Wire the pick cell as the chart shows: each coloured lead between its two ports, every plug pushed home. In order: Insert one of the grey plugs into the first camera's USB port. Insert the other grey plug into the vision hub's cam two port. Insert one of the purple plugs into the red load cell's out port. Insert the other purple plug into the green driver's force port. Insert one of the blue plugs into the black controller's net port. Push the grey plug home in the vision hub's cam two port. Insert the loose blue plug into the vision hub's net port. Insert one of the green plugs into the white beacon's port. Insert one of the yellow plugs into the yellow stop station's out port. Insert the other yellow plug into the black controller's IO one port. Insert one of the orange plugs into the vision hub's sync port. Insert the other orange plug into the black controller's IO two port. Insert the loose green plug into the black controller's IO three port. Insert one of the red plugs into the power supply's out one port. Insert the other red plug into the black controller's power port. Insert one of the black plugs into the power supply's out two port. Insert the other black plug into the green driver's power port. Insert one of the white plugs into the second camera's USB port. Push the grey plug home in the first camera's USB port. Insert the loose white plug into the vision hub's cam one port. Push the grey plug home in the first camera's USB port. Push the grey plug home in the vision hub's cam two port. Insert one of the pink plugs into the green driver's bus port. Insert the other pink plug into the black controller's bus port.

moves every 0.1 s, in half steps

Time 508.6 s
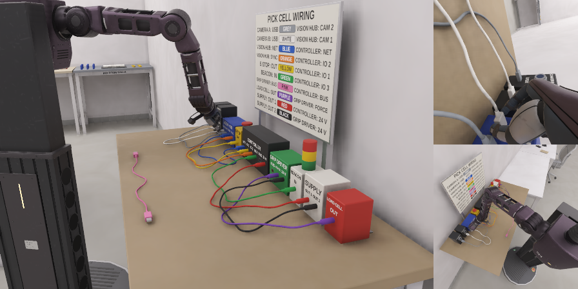C518 R498597592557581515474500597010t516525604i513557606m505538552r491536547l482535543e464497550

R498498501t500498500m500500501r500500501l500500501
R496496500t498498500m500499504r500499503l500499503
R488486497t497498500m500500505
R476474495i499500500m500500505r500498505l501498505
R466460493m500500505r500500503l500500503
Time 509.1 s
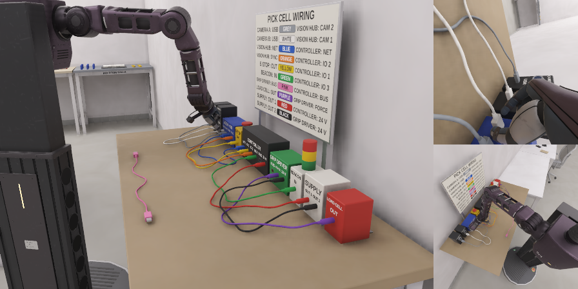C518 R497594592557581515474500597012t514523604i513557606m505538557r491535550l482534546e464494550

R458454490m500499502r500500503
R461458491m500500502r500500502l500500501
R469468494m500500502
R484482498r500500502l501500501
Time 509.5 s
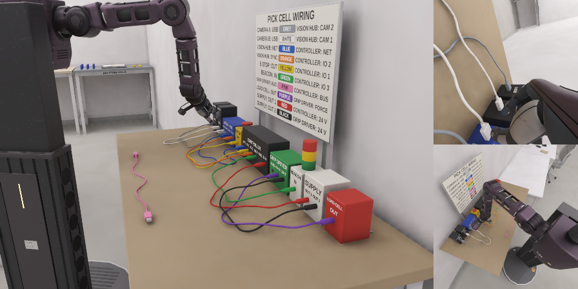C518 R490587590557581515474500597012t513522604i513557606m505537560r491534554l482533548e464485550

R493492499l501500501
Rr500500501
Rm500499501r500499501
Rl500499501
R493496514501500497500
